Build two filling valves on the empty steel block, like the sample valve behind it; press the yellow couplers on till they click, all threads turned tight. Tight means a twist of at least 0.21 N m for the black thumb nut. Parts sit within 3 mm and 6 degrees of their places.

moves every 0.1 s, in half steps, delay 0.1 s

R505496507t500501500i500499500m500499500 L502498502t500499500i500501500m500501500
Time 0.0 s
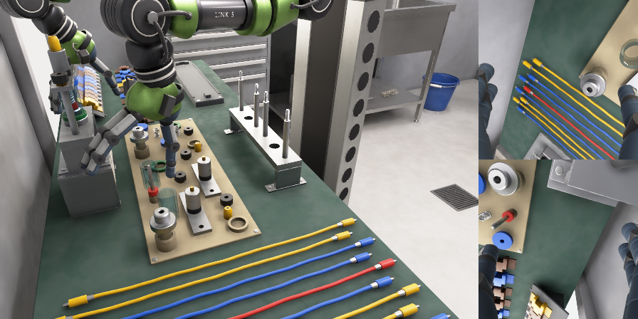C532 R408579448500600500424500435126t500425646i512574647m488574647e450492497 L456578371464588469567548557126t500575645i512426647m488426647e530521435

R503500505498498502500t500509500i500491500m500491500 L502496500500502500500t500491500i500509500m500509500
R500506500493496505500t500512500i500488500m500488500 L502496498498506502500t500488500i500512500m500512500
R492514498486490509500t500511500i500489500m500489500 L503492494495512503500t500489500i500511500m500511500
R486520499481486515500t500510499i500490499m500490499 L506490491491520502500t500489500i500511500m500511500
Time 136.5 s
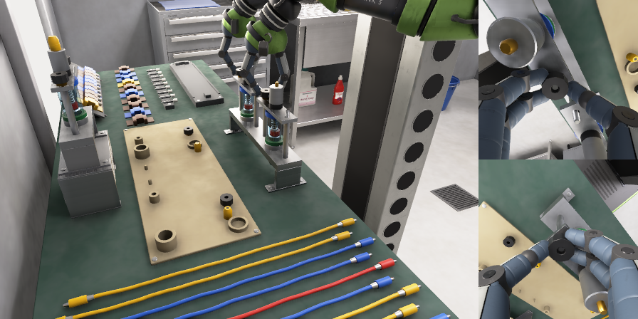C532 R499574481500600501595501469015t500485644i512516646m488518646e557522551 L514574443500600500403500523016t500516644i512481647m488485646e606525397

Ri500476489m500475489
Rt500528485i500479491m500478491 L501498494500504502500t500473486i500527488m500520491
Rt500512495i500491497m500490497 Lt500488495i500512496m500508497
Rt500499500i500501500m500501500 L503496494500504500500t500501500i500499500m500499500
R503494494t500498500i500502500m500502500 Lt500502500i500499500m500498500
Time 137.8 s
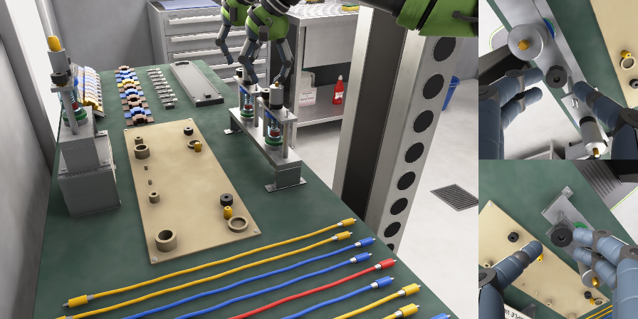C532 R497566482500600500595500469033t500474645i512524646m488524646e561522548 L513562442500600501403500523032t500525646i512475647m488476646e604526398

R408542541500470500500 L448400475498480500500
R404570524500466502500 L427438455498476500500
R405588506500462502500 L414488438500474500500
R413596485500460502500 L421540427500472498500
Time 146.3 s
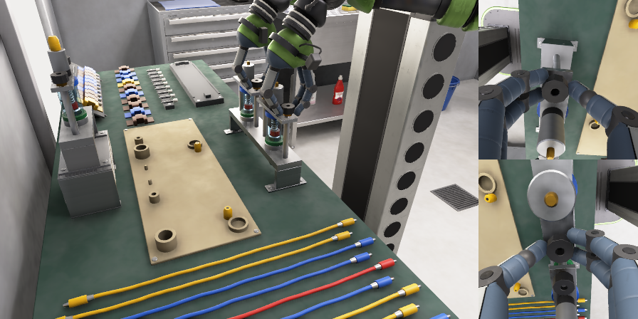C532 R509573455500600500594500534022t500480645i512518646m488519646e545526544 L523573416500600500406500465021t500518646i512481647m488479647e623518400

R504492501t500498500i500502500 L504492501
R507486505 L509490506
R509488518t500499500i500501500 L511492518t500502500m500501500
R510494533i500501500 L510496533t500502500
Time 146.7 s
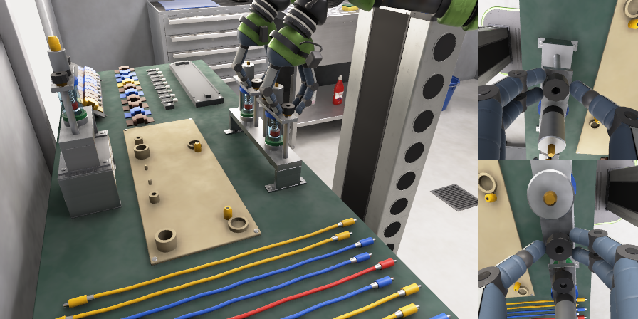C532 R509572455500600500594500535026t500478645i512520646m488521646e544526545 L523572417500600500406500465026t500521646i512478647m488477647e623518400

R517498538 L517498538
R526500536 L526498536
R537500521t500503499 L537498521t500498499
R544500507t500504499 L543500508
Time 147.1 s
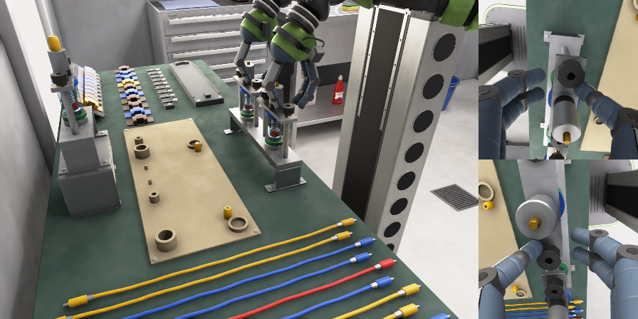C532 R511572461500600500594500534030t500474646i512521646m488522646e545524551 L526571422500600500406500465030t500526646i512478647m488478647e621518392

R545500488t500505499 L543500490t500495499
R538500473t500505499 L540502473t500495499
R525498458 L527502458t500496499
R509500453 L512502451
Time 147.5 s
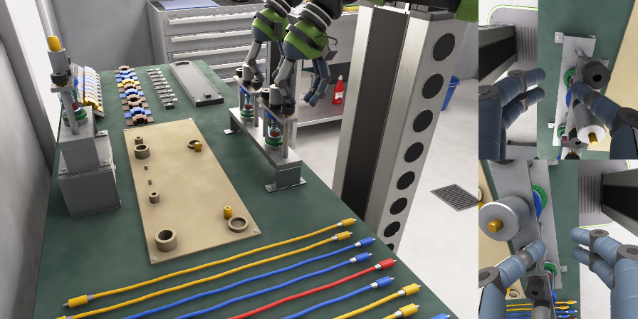C532 R518572461500600500594500534025t500479645i512521646m488522646e540523552 L532571423500600500406500466025t500521645i512478647m488478647e624514386

R491500453500498500500 L491502453t500502500
R474502464t500497501 L474502464500500500500t500503501
R463500481t500497501 L463500481t500503501
R458500498t500496501 L458500498t500503501
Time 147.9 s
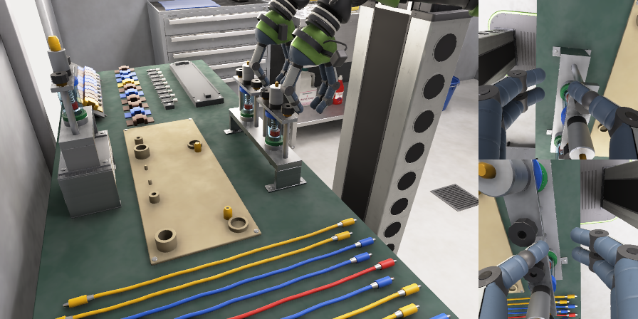C532 R518572453500600501594500535024t500481644i512521646m488522646e540526545 L533572415500600501406500465025t500520644i512478647m488478647e631512396

R461500513 L460498515
R466500526 L464498526t500503501
R480500539t500498500 L476498538
R495500546t500499500 L493500546
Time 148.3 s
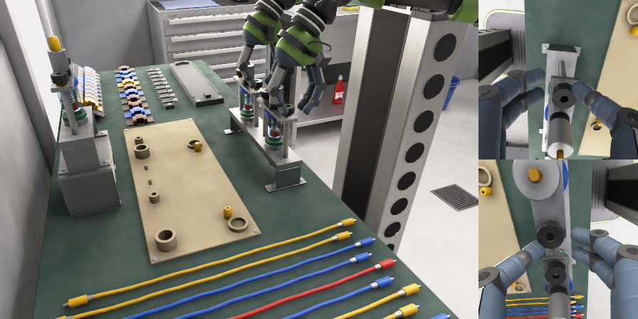C532 R511572453500600500594500535028t500477645i512521646m488522646e543526544 L526572415500600500406500465028t500524646i512478647m488478647e626517400

R512500543 L512500545
R526500536t500502500 L526500536
R537500521t500503500 L537500519
R542500506 L542500504t500498499
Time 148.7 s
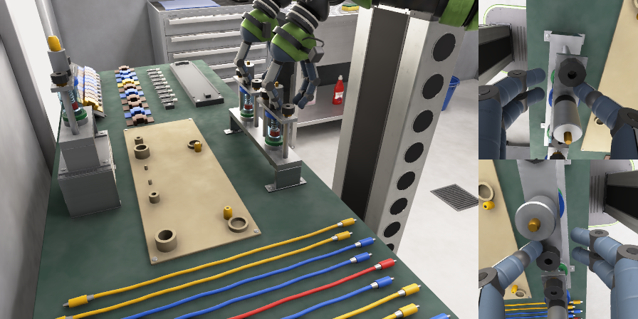C532 R512572461500600500594500535031t500474646i512521646m488522646e545524551 L526572423500600500406500465029t500525646i512478647m488478647e621518392

R541500488t500505499 L541500488t500497499
R536500472t500505499 L536500474
R525498458 L525500458t500498499
R509500453 L510500451
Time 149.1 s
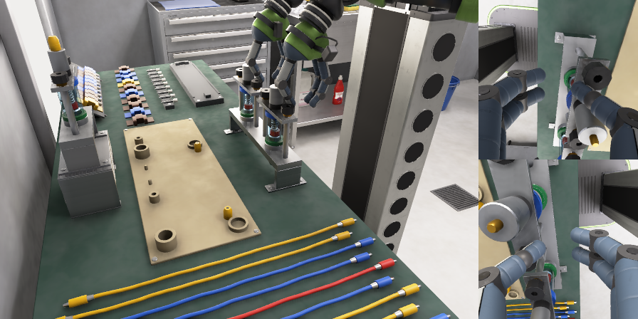C532 R518572461500600500594500535025t500479645i512521646m488522646e540523552 L532572423500600500406500466026t500521645i512478647m488478647e624514386

R491500453 L491502453
R475502462t500496501 L475502462t500504502
R463500479 L461502480t500504502
R458500496t500496501 L456500495t500504502
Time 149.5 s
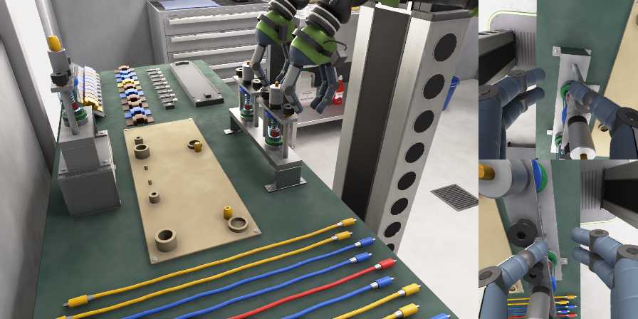C532 R519572453500600501594500535024t500481645i512521646m488522646e540526545 L533572415500600500406500465025t500520644i512478647m488478647e631512396

R459500512t500496500 L458500514
R466500526t500497500 L466498526t500503500
R480500539 L480498539t500502500
R495500546 L493498544
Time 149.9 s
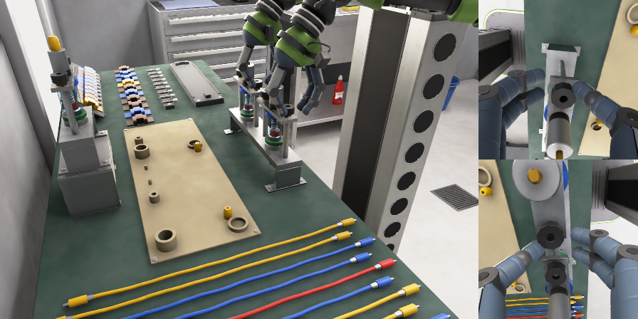C532 R511572454500600500594500535029t500476645i512521646m488522646e543526544 L525572415500600500406500465029t500525646i512478647m488478647e625517400

R510500541 L510498541t500499500
R526500534t500502500 L524500533t500498499
R537500519t500503500 L537500519t500497499
R542500506 L542500506
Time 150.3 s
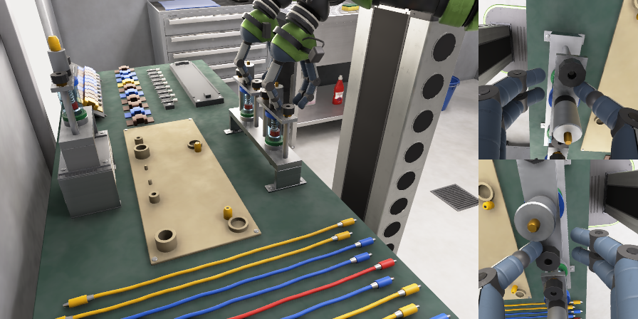C532 R512572461500600500594500535031t500474646i512521646m488522646e545524551 L526572422500600500406500465030t500526646i512478647m488478647e621518392

R541500488t500505499 L541500488t500496499
R536498472t500505499 L536500474
R525498458t500504499 L527500458t500498500
R510500451 L511500453
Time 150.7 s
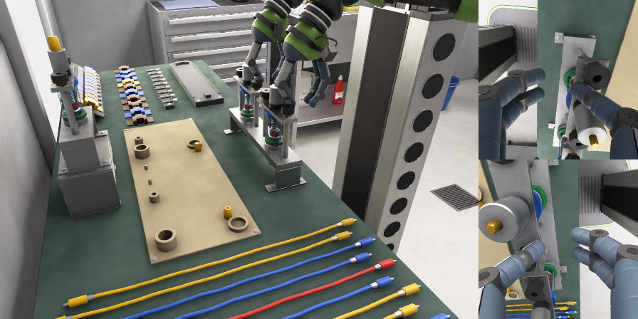C532 R518572461500600500594500535026t500479645i512521646m488522646e540523552 L532572423500600500406500466025t500521645i512478647m488478647e624514386

R491500453t500498501 L491502453t500503501
R475502462t500496501 L473502462t500504501
R463500481t500497501 L461502478t500504501
R458500496t500496501 L456500497t500505501
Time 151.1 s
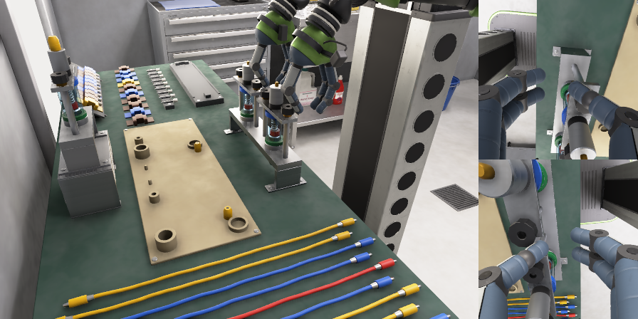C532 R518572453500600501594500535024t500480645i512521646m488522646e541526544 L532572414500600500406500465025t500521645i512478647m488478647e631513399

R461500513t500497501 L460500515t500502501
R466500526 L466498526
R480500539 L479500537t500501500
R493500546 L493500544
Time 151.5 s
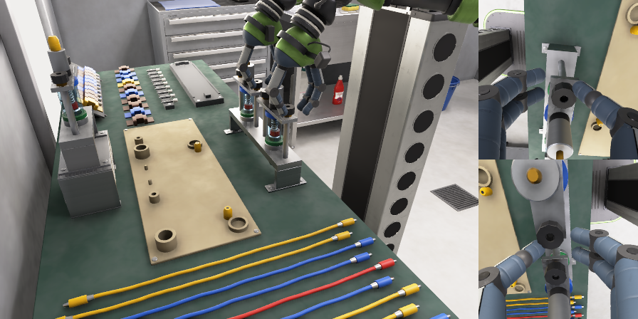C532 R511572454500600501594500535029t500476646i512521646m488522646e544526545 L525572416500600500406500465029t500525646i512478647m488478647e624517398

R510500543 L510498543t500499499
R526500536t500502499 L526498536
R537500519 L537500519t500498500
R542500504t500503499 L542500504t500497500
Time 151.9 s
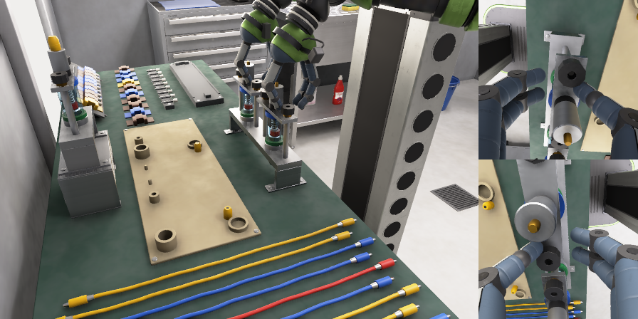C532 R512572461500600500594500535030t500475646i512521646m488522646e545524551 L526572422500600500406500465030t500525646i512478647m488478647e621518392

R541500488t500505499 L541500488
R538498473t500505499 L536500472t500497499
R525498458 L527502458
R510498451 L512502451
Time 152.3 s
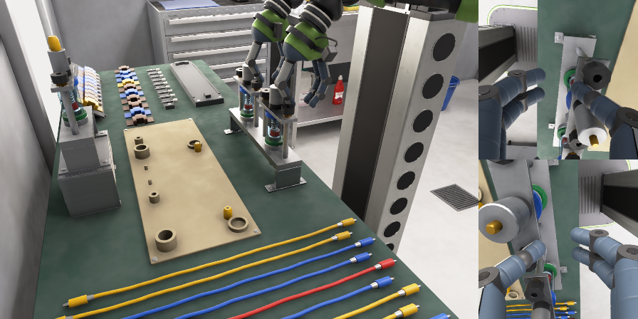C532 R518572462500600500594500535025t500479645i512521646m488522646e540523552 L532572423500600500406500466026t500521645i512478647m488478647e624514386

R491500453 L490502455t500503501
R475502462t500497501 L473502462t500504501
R463502481t500497501 L461500480t500504501
R458500496t500496501 L456500495t500505501
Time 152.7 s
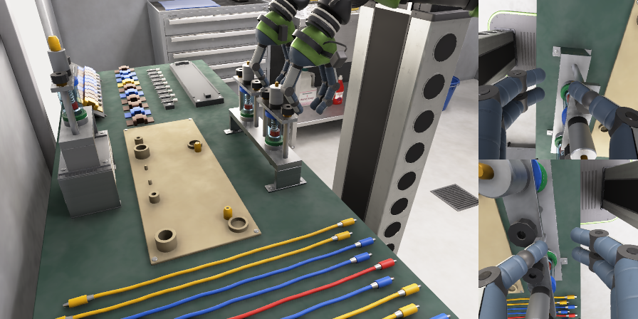C532 R518572453500600501594500535024t500481645i512521646m488522646e540526544 L532572414500600500406500465024t500520645i512478647m488478647e631513399

R459500512 L458500514t500504501
R467500524t500497500 L467500524t500503501
R479500524 L479498522
Rt500499500 L491498515
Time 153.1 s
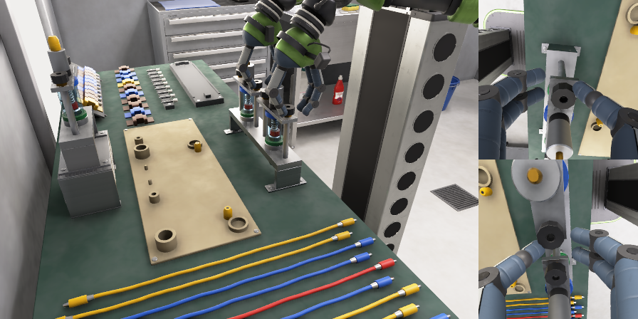C532 R511572453500600500594500535028t500476645i512521646m488522646e543526544 L526572415500600500406500465029t500525646i512478647m488478647e625517400

Lt500499500
Rt500501500 Lt500498500
hold
Rt500502500
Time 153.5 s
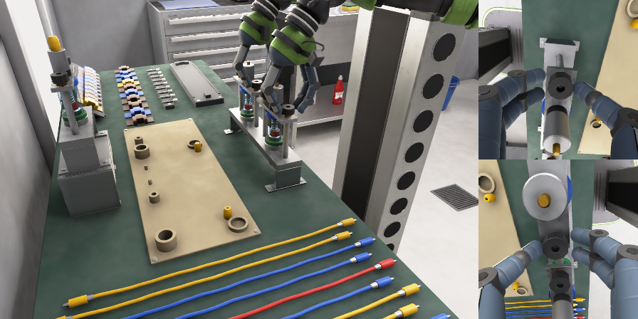C532 R510572456500600500594500535029t500475645i512521646m488522646e544526545 L524572417500600500406500465029t500524646i512478647m488478647e624518399

Lt500499499
R500500508t500502500 L500500508t500499499
R502500523 L502500523
R510500534 L510498534t500499500
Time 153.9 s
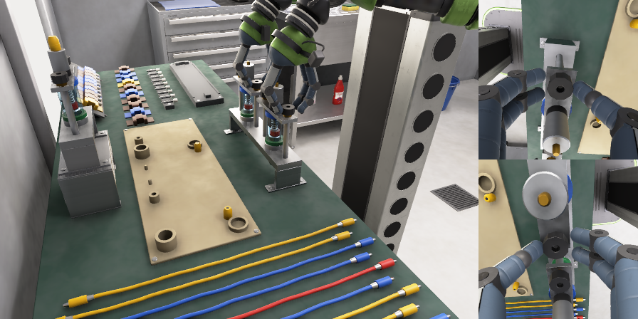C532 R510572456500600500594500535028t500476646i512521646m488522646e544526545 L524572417500600500406500465028t500524645i512478647m488478647e623518399

R519500536t500503499 L520498534
R531500529 L531500527t500497500
R542500516t500505499 L540500514t500496499
R545498499 L543500498
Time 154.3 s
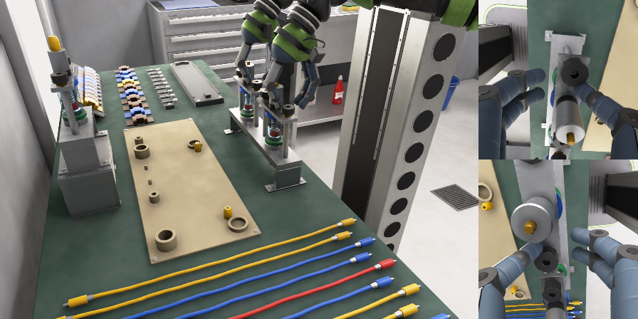C532 R512572461500600500594500535030t500474646i512521646m488522646e544523552 L526572423500600500406500466030t500526646i512478647m488478647e621517391

R542498482t500506499 L542500482t500495499
R531498465t500504499 L533502466t500496499
R517500454 L519502453
R499500453t500499500 L499502453
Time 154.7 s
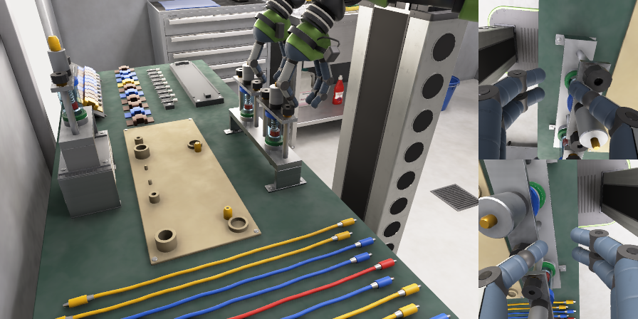C532 R519572461500600500594500535024t500481645i512521646m488522646e540524551 L533572422500600500406500466024t500519644i512478647m488478647e626513387

R481500460t500497500 L481502460t500503501
R469500473t500496501 L469500473t500504501
R461500490 L460500488t500505501
R460500506t500496501 L458500506t500505501
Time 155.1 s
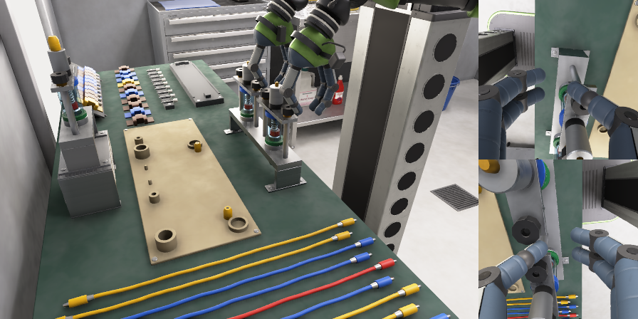C532 R518572453500600501594500535024t500480644i512521646m488522646e540526544 L532572414500600500406500465024t500519644i512478647m488478647e631513397

R463500521 L462500519t500504501
R471500533t500497501 L471498533t500504501
R485502544 L484498542
R501500545 L502498543
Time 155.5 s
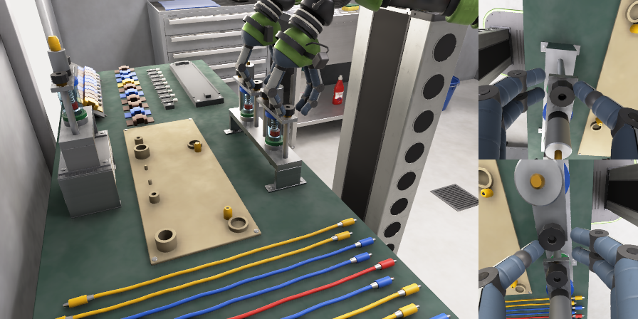C532 R510572455500600501594500535030t500475646i512521646m488522646e544525546 L525572417500600500406500465030t500525646i512478647m488478647e623518397

R519500540 L519500538t500498500
R531498527t500502499 L531500527
R540500512t500503499 L540500512
R542500496t500504499 L542500496t500496499
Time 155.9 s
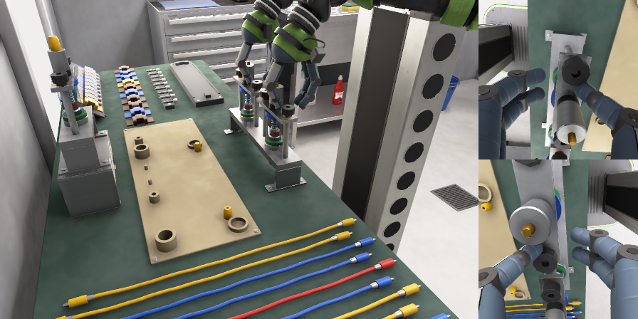C532 R512572462500600500594500535031t500474646i512521646m488522646e544523552 L526572423500600500406500466031t500526646i512478647m488478647e621517391

R541500479t500505499 L540500481
R531498465t500504499 L531500465t500497499
R517498452t500502500 L519500453t500498499
R499500451 L501502451t500501500
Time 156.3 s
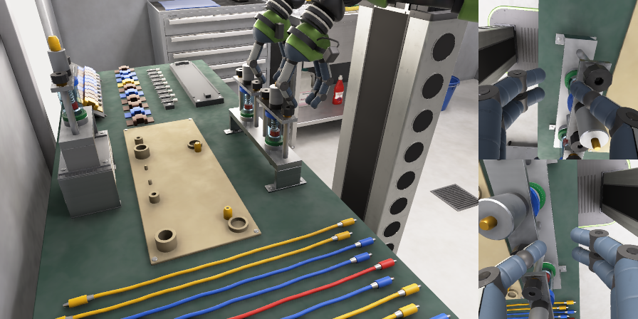C532 R519572461500600500594500534025t500480645i512521646m488522646e539524551 L533572422500600500406500466025t500520645i512478647m488478647e625513387

R482502458t500497501 L482504458t500503501
R467502471t500496501 L467502471t500505502
R460500488i500501500 L458500488
R458500506t500496501 L456498506t500505501
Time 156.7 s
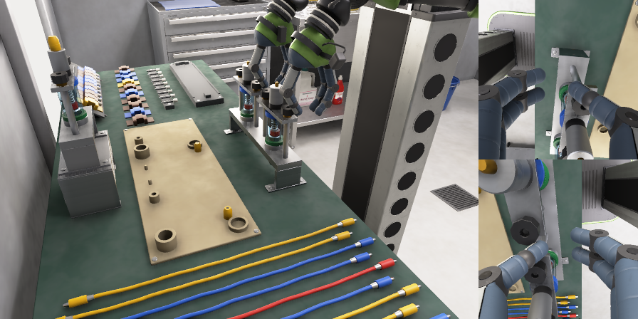C532 R517572452500600501594500535025t500480645i512521646m488522646e541526543 L531572414500600500406500465025t500520645i512478647m488478647e630514399

R463500521t500497501 L461500521t500504501
R473500525t500497501 L473500525
R486500520 L484500519
hold
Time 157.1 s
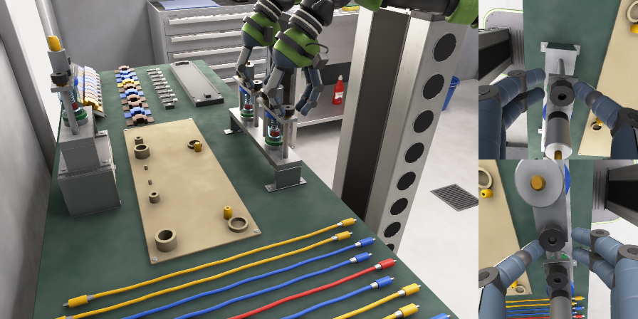C532 R511572454500600501594500535030t500475646i512522646m488522646e543526544 L525573416500600500406500465030t500525646i512478647m488478647e625517399

Rt500501499 Lt500499499
L502498500t500498499
Rt500502499
R500500508 L500498508t500499500
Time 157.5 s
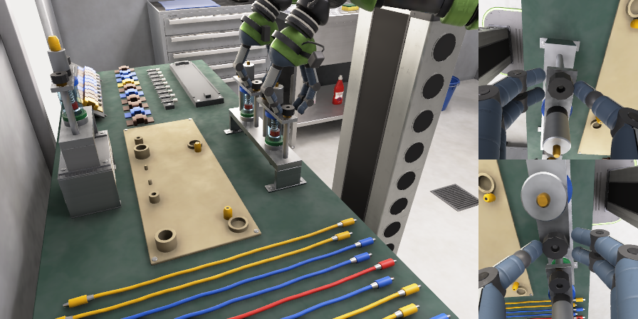C532 R510572456500600500594500535030t500475646i512522646m488522646e544526545 L524572417500600500406500465029t500524645i512478647m488478647e624518399

R502500523 L502498523t500499500
R508500534t500502500 L508498534
R519500536t500503500 L520500534t500498500
R531500529 L531500527
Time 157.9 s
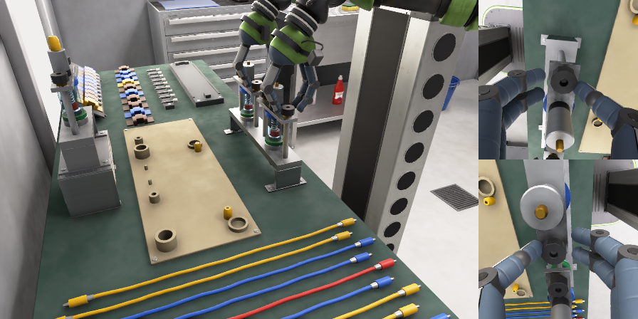C532 R510573458500600501594500535030t500475646i512522646m488522646e545525548 L524572420500600500406500465030t500525646i512478647m488478647e622518396

R542500516t500505499 L540500514t500497499
R543500498t500506499 L543500498t500495499
R542498482 L542500482
R531498465t500504499 L533500466t500496499
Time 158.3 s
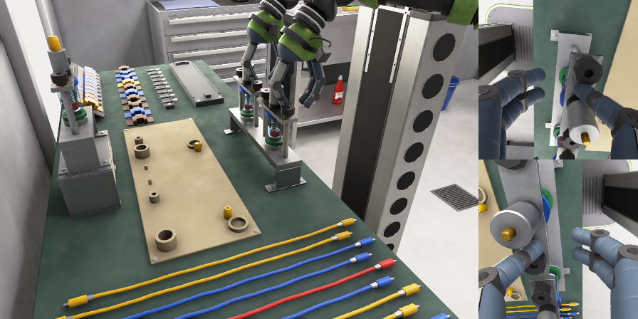C532 R516573462500600500594500535029t500476646i512522646m488522646e542523553 L530572424500600500406500466029t500524646i512478647m488478647e622516388

R517498454 L519500453
R499500453t500499500 L499502453
R481500460t500497500 L481502460t500503501
R469500473t500497501 L469500473t500503501
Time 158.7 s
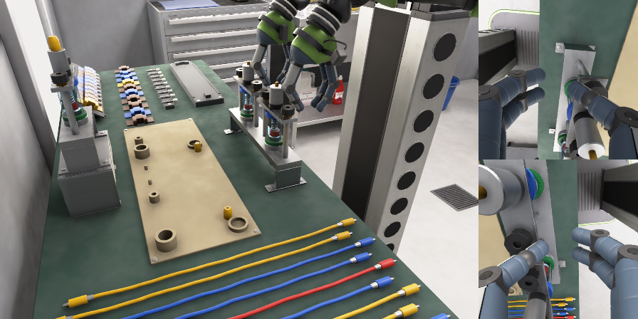C532 R520572456499600500594500535024t500481645i512522646m488522646e539525547 L534572417500600500406500466024t500519644i512478647m488478647e630512391

R461502490t500495501 L459500490t500505501
R460500504 L458500506t500504501
R464500519t500496501 L462500519t500504501
R471500525t500496501 L471500533t500504501
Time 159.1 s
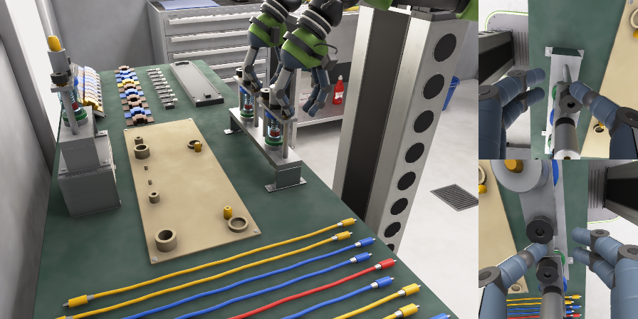C532 R514573452500600500594500535026t500479645i512522646m488522646e542527543 L528572414500600500406500465026t500522645i512478647m488478647e628515400

L486498542t500501500
L504498544
R501500504t500501500 L517498538t500499500
L531500527t500498500
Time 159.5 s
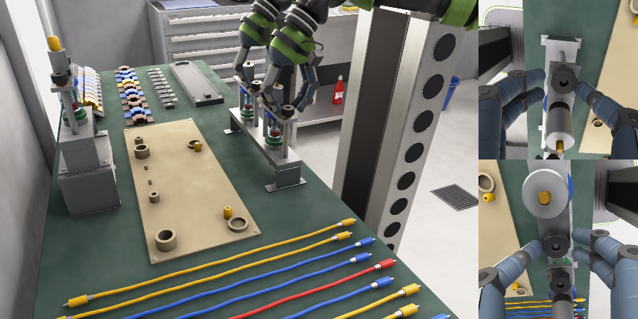C532 R510573455500600500594500535030t500475646i512522646m488522646e544526545 L524572420500600500406500465030t500526646i512478647m488478647e622518395

Rt500502500 L538500512t500498500
L542500496t500496499
L538500481t500496499
L531502467
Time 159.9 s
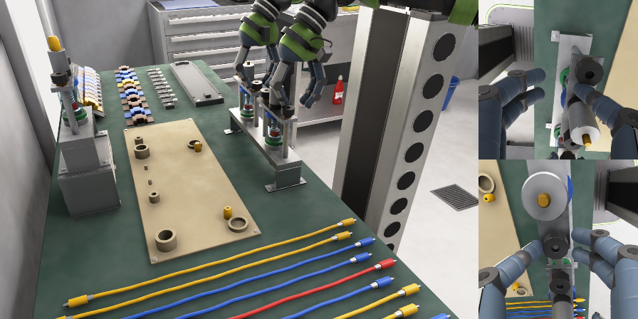C532 R510573456500600500594500535029t500476646i512522646m488522646e544526545 L530572424499600501406500466031t500526646i512478647m488478647e622516388

Rt500501499 L522502451t500496499
L504502450t500502500
Rt500502499 L484502456t500504501
L469500470t500506501
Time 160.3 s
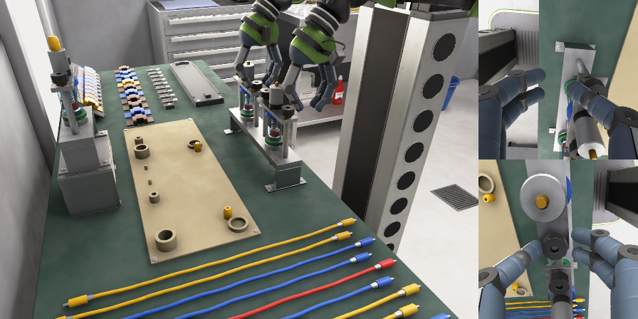C532 R510573456500600500594500535030t500475646i512522646m488522646e544526545 L534572418500600500406500466022t500518644i512478647m488478647e630512391

Rt500503499 L460500488t500506502
Rt500504499 L458500504t500505502
L462500519t500505502
L471500525t500504501
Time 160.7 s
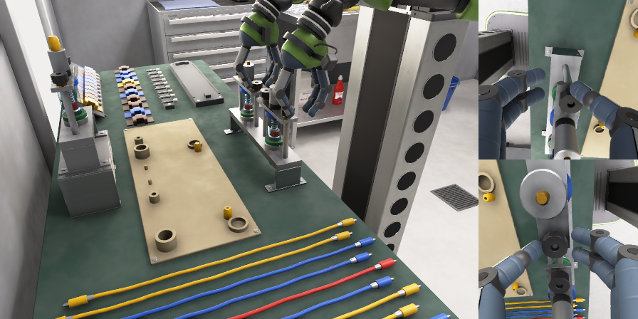C532 R510573455500600500594500535029t500476645i512522646m488522646e544526545 L528573414500600500406500465027t500522645i512478647m488478647e628515400

Rt500503500
Lt500499499
Lt500498499
Lt500498499
